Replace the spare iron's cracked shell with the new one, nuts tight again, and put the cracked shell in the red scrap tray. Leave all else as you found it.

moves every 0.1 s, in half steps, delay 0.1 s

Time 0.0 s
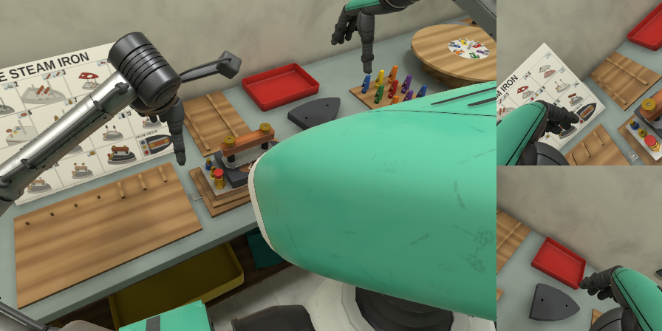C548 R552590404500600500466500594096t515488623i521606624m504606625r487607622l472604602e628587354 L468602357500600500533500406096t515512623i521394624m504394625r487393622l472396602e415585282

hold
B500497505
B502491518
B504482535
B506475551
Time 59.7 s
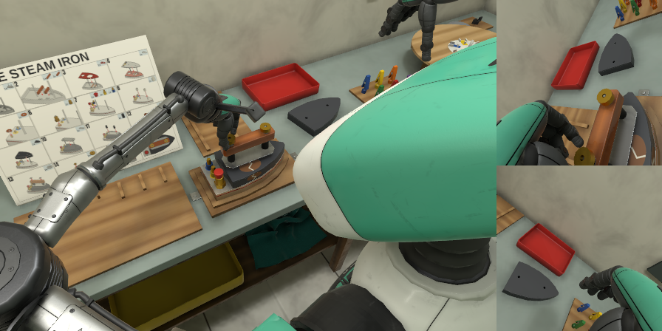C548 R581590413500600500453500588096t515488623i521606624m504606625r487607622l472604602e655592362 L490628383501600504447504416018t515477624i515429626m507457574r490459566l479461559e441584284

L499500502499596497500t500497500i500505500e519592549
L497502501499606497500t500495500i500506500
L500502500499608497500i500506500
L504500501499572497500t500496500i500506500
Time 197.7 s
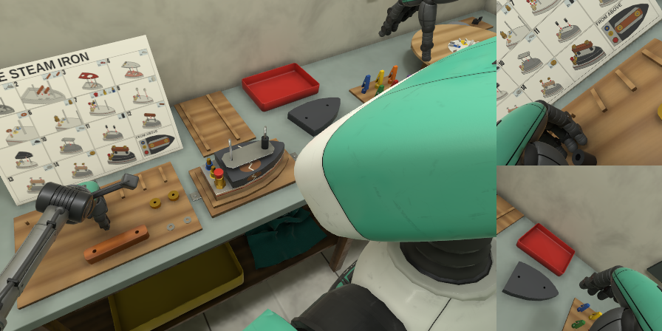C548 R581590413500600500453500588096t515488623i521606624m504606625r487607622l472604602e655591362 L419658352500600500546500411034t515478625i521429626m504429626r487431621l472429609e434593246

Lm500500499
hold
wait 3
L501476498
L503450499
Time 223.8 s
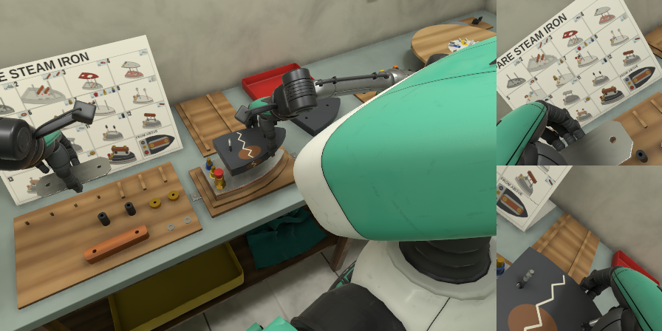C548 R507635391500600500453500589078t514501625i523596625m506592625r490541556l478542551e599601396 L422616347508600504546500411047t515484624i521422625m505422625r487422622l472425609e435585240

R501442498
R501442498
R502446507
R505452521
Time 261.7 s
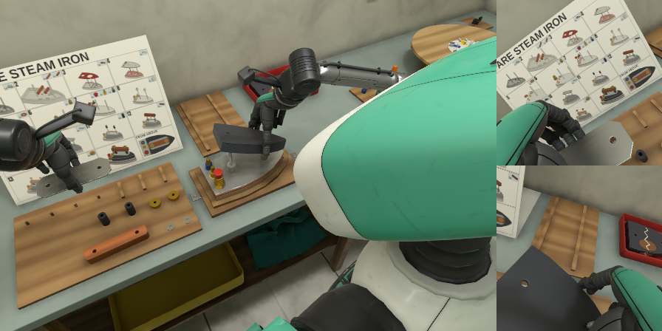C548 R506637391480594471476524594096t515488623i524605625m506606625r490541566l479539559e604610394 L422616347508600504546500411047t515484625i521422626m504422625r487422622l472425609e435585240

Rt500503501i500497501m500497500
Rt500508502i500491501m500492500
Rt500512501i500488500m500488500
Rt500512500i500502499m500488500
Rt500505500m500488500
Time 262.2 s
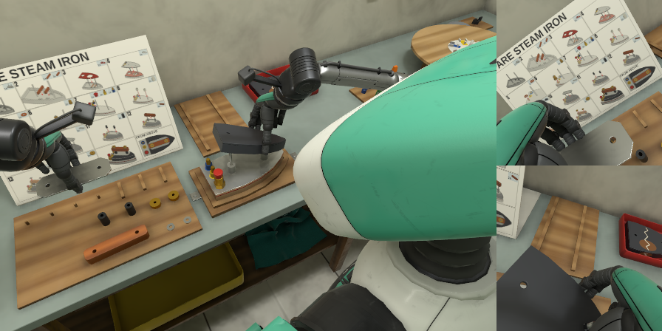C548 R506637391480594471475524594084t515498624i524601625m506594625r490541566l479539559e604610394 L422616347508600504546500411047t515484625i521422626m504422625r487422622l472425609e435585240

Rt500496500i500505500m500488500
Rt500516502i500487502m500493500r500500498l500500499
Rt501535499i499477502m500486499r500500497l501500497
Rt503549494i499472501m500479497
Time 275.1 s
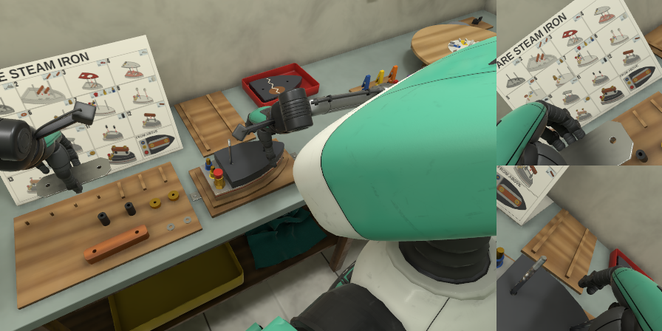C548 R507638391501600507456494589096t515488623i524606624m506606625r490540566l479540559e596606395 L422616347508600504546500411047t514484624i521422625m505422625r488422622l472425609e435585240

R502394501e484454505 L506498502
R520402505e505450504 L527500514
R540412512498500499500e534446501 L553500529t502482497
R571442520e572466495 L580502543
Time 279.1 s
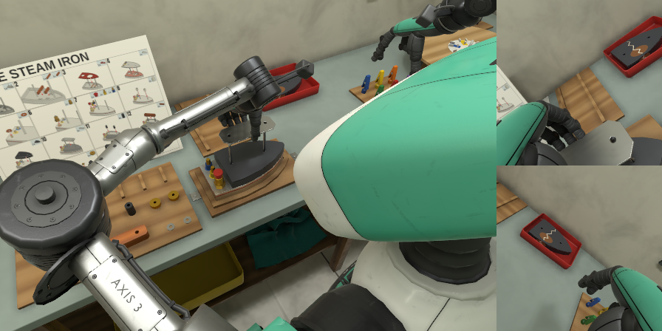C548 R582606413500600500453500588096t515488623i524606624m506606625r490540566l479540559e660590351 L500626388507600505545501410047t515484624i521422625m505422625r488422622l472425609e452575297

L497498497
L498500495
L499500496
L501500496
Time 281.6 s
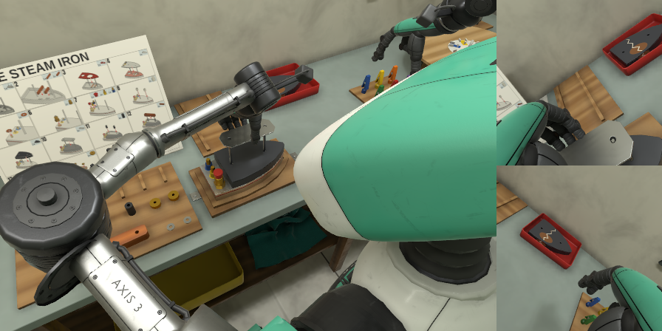C548 R582605413500600500453500588096t515488623i524606624m506606625r490540566l479540559e660590350 L500630388507600505545501410047t515484624i521422625m504422625r487422621l472425609e452576298

hold
hold
hold
L500510500
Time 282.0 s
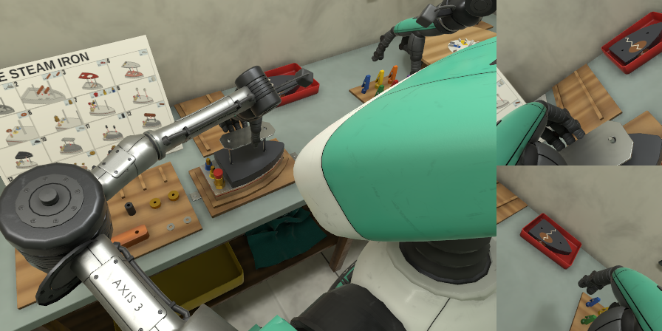C548 R582605413500600500453500588096t515488623i524606624m506606625r490540566l479540559e660590350 L500630388507600505545501410047t515484624i521422625m504422625r487422621l472425609e452577298

L500522500
L500532500e499508502
L500532500
L501532498
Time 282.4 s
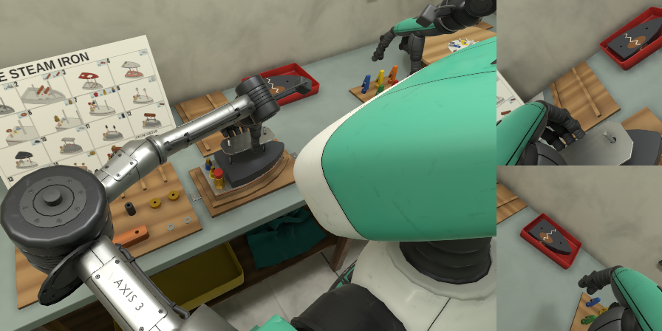C548 R582605413500600500453500588096t515488623i524606624m506606625r490540566l479540559e660590350 L500636388507600505545501410047t515484624i521422625m504422625r487422621l472425609e452578298

L501532498
L500532500
L500528500
L500520500
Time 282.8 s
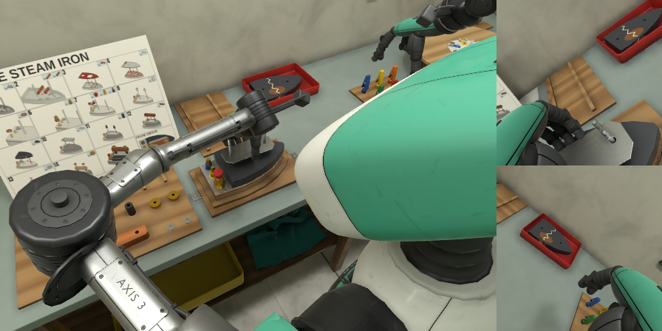C548 R582606413500600500453500588096t515488623i524606624m506606625r490540566l479540559e660590350 L500643388507600505545501410047t515484624i521422625m504422625r487422621l472425609e451582299

L501512498
L501510498
L500508500
hold
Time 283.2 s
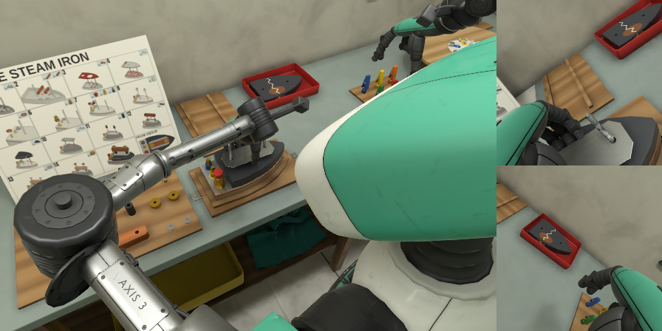C548 R582605413500600500453500588096t515488623i524606624m506606625r490540566l479540559e660590350 L500645388507600505544501410047t515484624i521422625m504422625r487422621l472425609e451583299

hold
L500502500t501486498i500508499m500503500r500502500
Lt500495500i500503500m500501500r500501500
Lt500501500i500499500m500499500r500499500l500499500
Lt500501500i500499500m500499500r500499500l500498500
Lt500502500i500498500m500498500r500498500l500497500
Lt500502500i500497500m500497500r500497500l500497500
Lt500506500i500494500m500493500r500494500l500493500
Lt500510500i500492500m500489501r500492500l500488500
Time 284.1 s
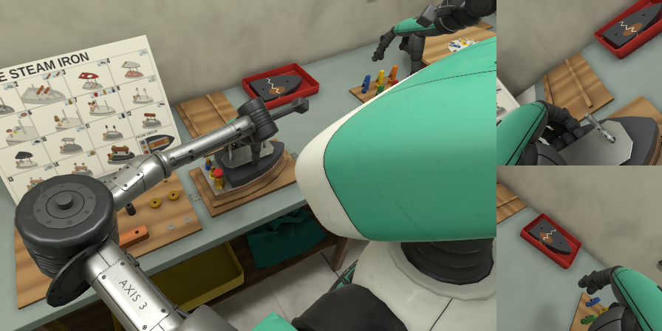C548 R582605413500600500453500588096t515488623i524606624m506606625r490540566l479540559e660590350 L500645388507600505545501410054t515488624i521418626m504419624r487418621l472421609e451583299

Lt500510500i500494500m500489501
Lt501508500m500491501l501496500
Lm500494500l501499500
Lt501500500m500499500
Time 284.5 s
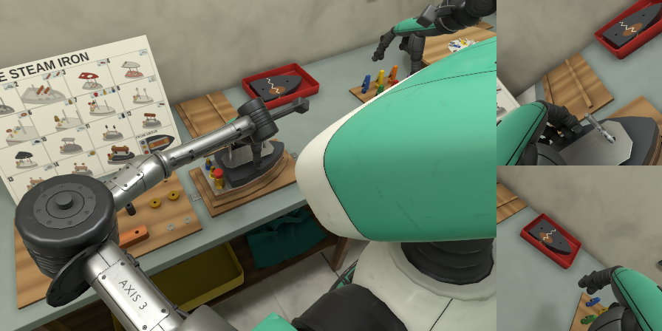C548 R582605413500600500453500588096t515488623i524606624m506606625r490540566l479540559e660590350 L500645388507600505544501410073t515498624i521412626m504408625r487412621l473411609e451583299

Lt500493500i500502500m500502500
Lt500485500i500506500m500505500
Lt501480499i499509500m500507500
L501498498t501484499m500507500
L501476498i500506499m500507500r500508500l499502500e499484496
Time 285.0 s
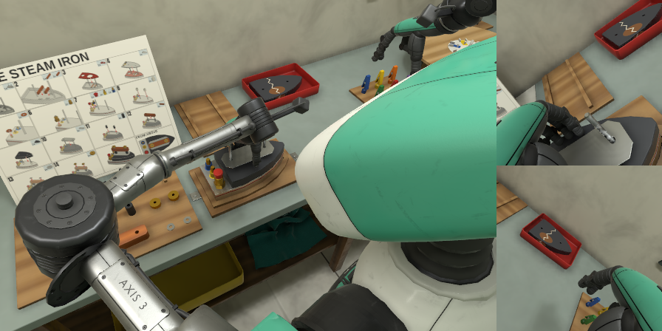C548 R582605413500600500453500588096t515488623i524606624m506606625r490540566l479540559e660590350 L500645388507600505544501410054t515485624i521419626m504412625r487412621l473411609e451583299

L499448502t500494499i500505499m500506500r500511500l499510500e502470494
L499422502t499504500i500501500m500502500r500510500l499510500e503460491
L498412499t499510500i500495500r500499500l500500499
L493406495t499514501i500489501m500494501r500490500l501492499
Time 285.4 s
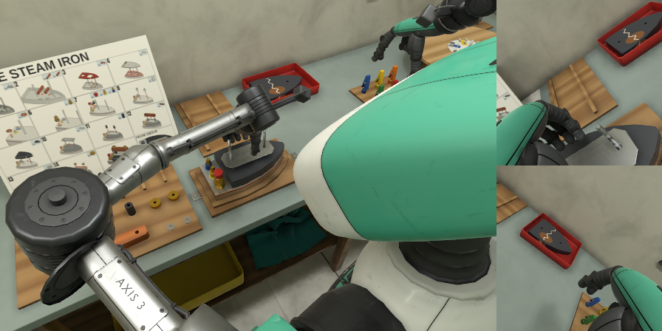C548 R582605413500600500453500588096t515488623i524606624m506606625r490540566l479540559e660590350 L500632388507600505545501410050t515484624i521421625m504418625r487422622l472420610e452576298

L482416490t500504500i500497500m500500501r500495500l500495499
L450444479499500502500t500503500i500498500m500499500r500497500l500497500
L419476466t500498500i500502500m500503500r500502500l500501500e461494440
L401500455497498503500i500501500e455504427
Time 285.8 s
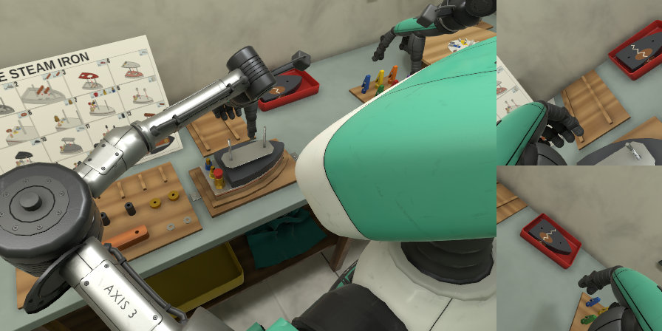C548 R582606413500600500453500588096t515488623i524606624m506606625r490540566l479540559e660590350 L491620384506600505544501410059t515490624i521416625m504416626r487416622l472414609e447573290

L398508452t500496500i500503500m500503500r500503500e457512424
R500498500 L401518455497500503500i500501500m500501499r500504500l500503500e462520427
L403532456497500503500t501491500i500504500m500502499r500505500l500505500e467524429
L406542459497498503500t500497500i500504500m500504500l500503500
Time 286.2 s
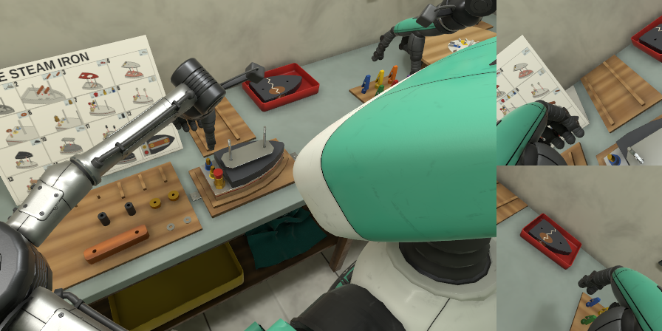C548 R582605413500600500453500588096t515488623i524606624m506606625r490540566l479540559e660590350 L470624374504600503545501411052t515485624i521419626m504419625r487420622l473418609e439577274

L406546459497498503500t500498500i500502500m500501500r500505500l500504500
L409552458497498503500t500493499i500505499m500504500l500503500
L409550458499498504500t500497500i500505500m500504500r500504500l500503500
L409548458497498503500t500497500m500505500r500503500l500504500e490522444
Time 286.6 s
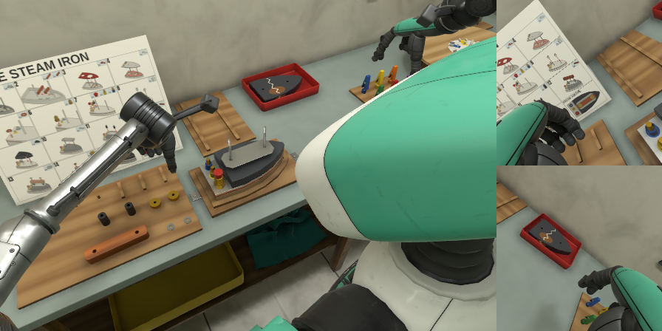C548 R582605413500600500453500588096t515488623i524606624m506606625r490540566l479540559e660590350 L453632367502600502546500411042t515480624i521423625m504422625r487424622l473422609e435583261

L410550460497500503500t500498500i500504500m500505500r500504500e494520451
L421550464499500504500i500504500m500505500l500504500e495522458
L436554470t500497500i500502500m500501500e497526467
L462552483499498502500t500500501i500501500m500501500l500501500e498520487
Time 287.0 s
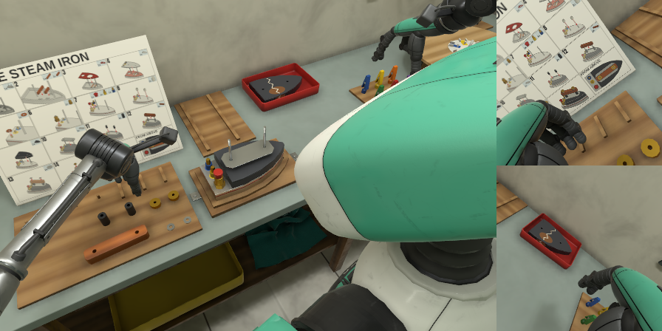C548 R582605413500600500453500588096t515488623i524606624m506606625r490540566l479540559e660590350 L434644359500600500546500411033t515477624i521429625m504429625r487429622l473427609e434588252

L486548493t500498500i500502500m500501500e499514497
L498530499t500491498i500506499m500504499
Lt499500500i501500500m500501500
Lt500502500
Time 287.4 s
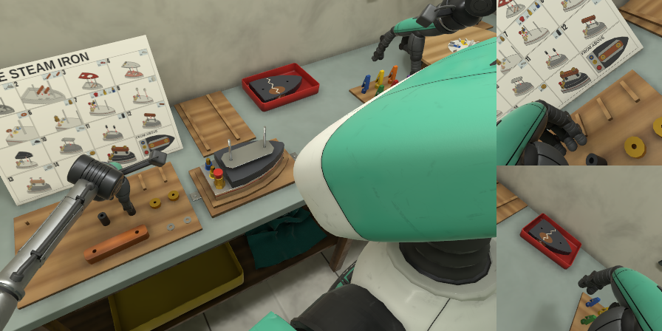C548 R582606413500600500453500588096t515488623i524606624m506606625r490540566l479540559e660590351 L432651358500600500547500412026t515472623i521432625m504430625r487429622l473427609e434590252

Lt500505501
L500502500i500499500
L502518501
L502534501
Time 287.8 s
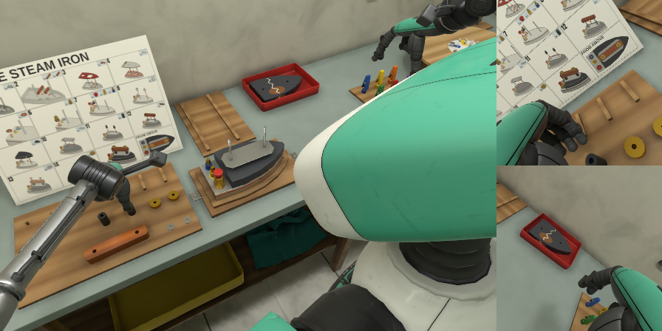C548 R582605413500600500453500588096t515488623i524606624m506606625r490540566l479540559e660590351 L432651358500600500547500412032t515477624i521430625m504430625r487429622l473427609e434590252

L500536500500502500500
L500526500
L500512500
hold
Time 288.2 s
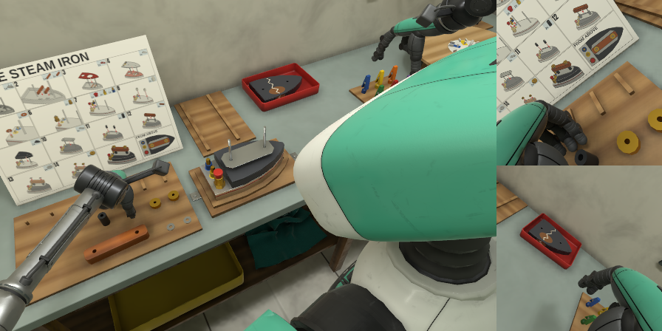C548 R582605413500600500453500588096t515488623i524606624m506606625r490540566l479540559e660590351 L432658358500600500546500411032t515477624i521430625m504430625r487429622l473427609e434592253

hold
Lt500495500i500504500m500504500r500505500l500504500
hold
Li500504500m500505500r500505500l500504500
Lt500496500i500504500m500505500r500505500l500505500
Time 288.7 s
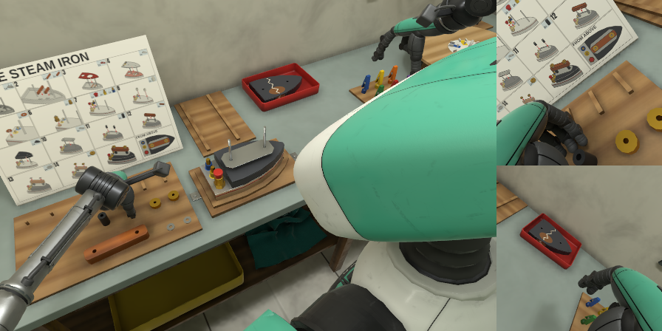C548 R582605413500600500453500588096t515488623i524606624m506606625r490540566l479540559e660590351 L432658358500600500546500411025t515473624i521433625m504433625r487433622l473430609e434592253

Lt500496500i500504500m500505500r500505500l500505500
Lt500496500i500504500m500505500r500505500l500505500
Lt500496500i500504500m500505500r500505500l500506500
Lt500496500i500504500m500505500r500505500l500506500
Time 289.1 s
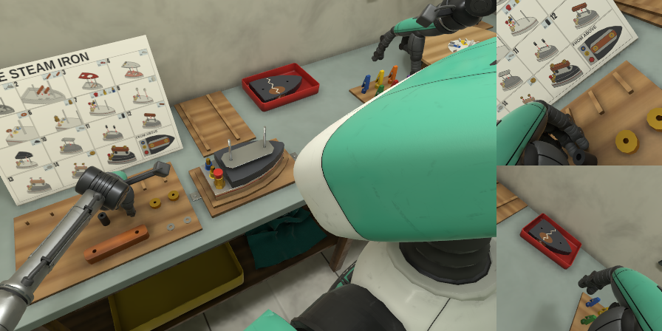C548 R582605413500600500453500588096t515488623i524606624m506606625r490540566l479540559e660590351 L432658358500600500546500411015t515469624i521438625m504439625r487439622l472436610e434592253

Lt500496500i500504500m500505500r500505500l500506500
Lt499500500i500501500m500501500r500504500l500505500
Lt500495498i500502499
Lt501491497i499503499m500501499
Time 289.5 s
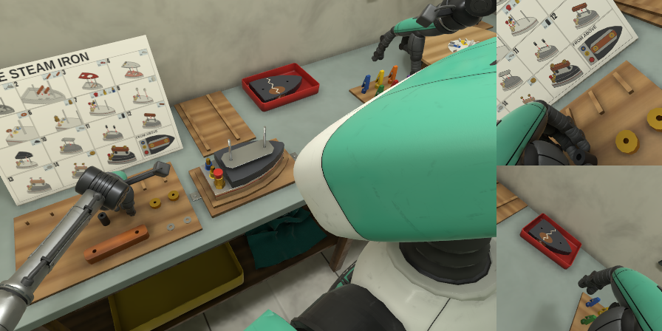C548 R582605413500600500453500588096t515488623i524606624m506606625r490540566l479540559e660590351 L432658358500600500546500411012t515468625i521440626m504442626r487444622l472443610e434592253

Lt501488496i499505498m500502498
Lt501490497m500503498
Lt501492498i500506498m500504498r500501500
Lt500494499i500505499m500503499
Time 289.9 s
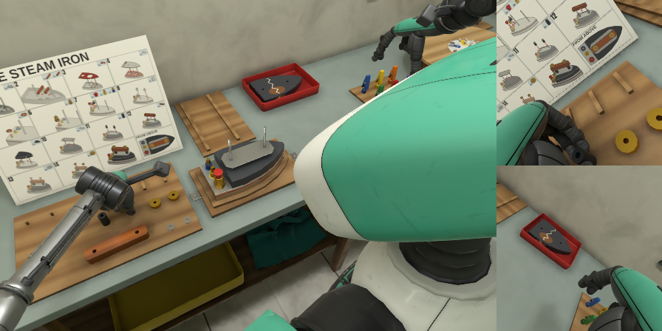C548 R582605413500600500453500588096t515488623i524606624m506606625r490540566l479540559e660590351 L432658358500600500546500411009t515465624i521440625m504441625r487445622l472444610e434592253

hold
hold
hold
L500478500
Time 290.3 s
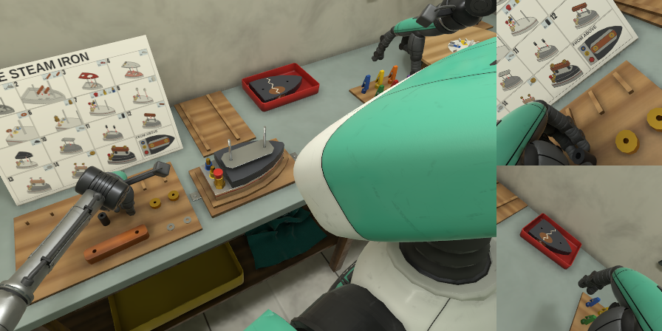C548 R582605413500600500453500588096t515488623i524606624m506606625r490540566l479540559e660590351 L432658358500600500546500411010t515466624i521440626m503442625r487446622l472444610e434592253

L502454501
L506436502
L513434505
L535434516e503470516
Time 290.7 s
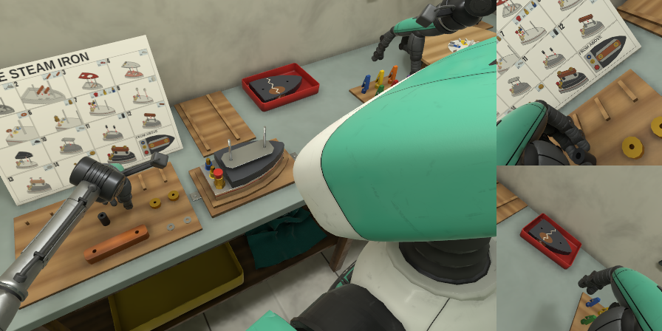C548 R582605413500600500453500588096t515488623i524606624m506606625r490540566l479540559e660590351 L433649358500600500546500411009t515465624i521440626m503442625r487446622l472444610e434589252

L559438527e504466531
L579440536
L586444538
L589442541t501492497i499505498m501503499
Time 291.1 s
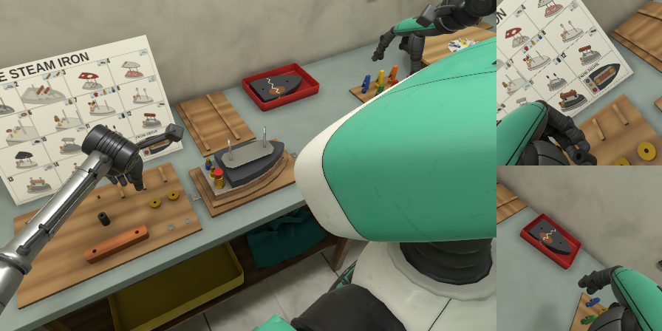C548 R582606413500600500453500588096t515488623i524606624m506606625r490540566l479540559e660590350 L446636364500600500546500411009t515465624i521440625m503442625r487446622l472444610e435583261

L590444540t501491497i499506498e518466565
L590444540t501490497m501504499e523462567
L590446540e528460567
L591450542
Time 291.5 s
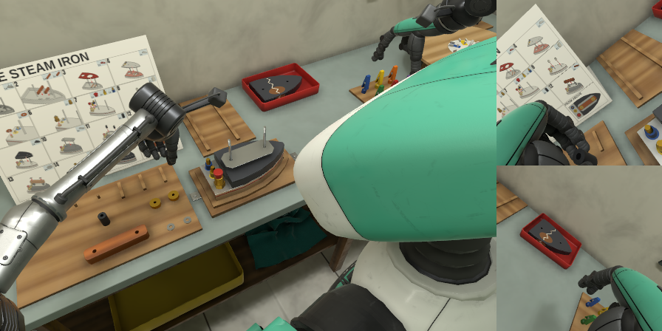C548 R582605413500600500453500588096t515488623i524606624m506606625r490540566l479540559e660590350 L466623373499600500546500411009t515465624i521440625m504442626r487446622l472444610e439576274

L595460543
L599472545
L601488543e549480574
L601496545e555484574
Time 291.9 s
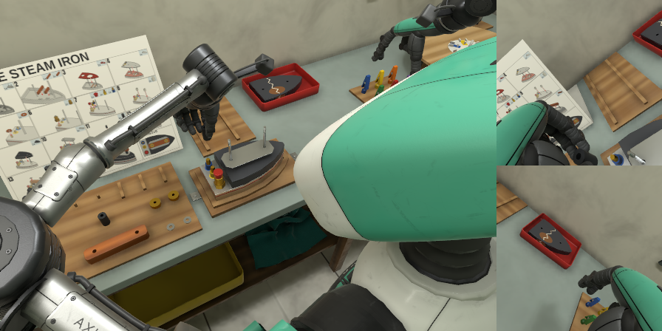C548 R582605413500600500453500588096t515488623i524606624m506606625r490540566l479540559e660590350 L484617381500600499546500411009t515465624i521440625m504442626r487446622l472444610e448571290

L601498545e560488571
L596502542e560494565
L586504538e559496556
Re501494498 L559512527e542500538
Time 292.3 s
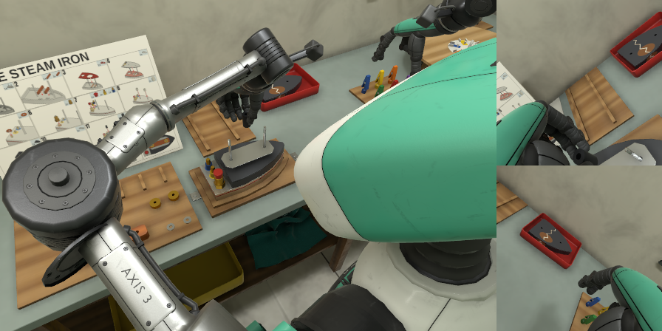C548 R582605413500600500453500588096t515488623i524606624m506606625r490540566l479540559e660590351 L506617391499600499546500411009t516465624i521440625m504442626r487446622l472444610e461569304

L530524512501500498500e519506519
L509518503e504504506
Le497508501
hold
